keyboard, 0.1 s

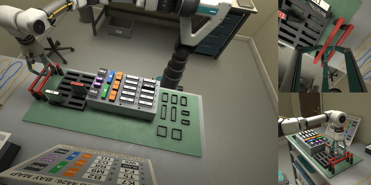R -408 616 491, 0 100 0, -98 0 18, 8, tips 0 -14 198, 4 7 196, -4 7 196. Base. Camera 1538, 8 83 55, 100 -10 0

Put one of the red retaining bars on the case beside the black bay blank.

> r1 s1 z20 thumb 0 -1 0
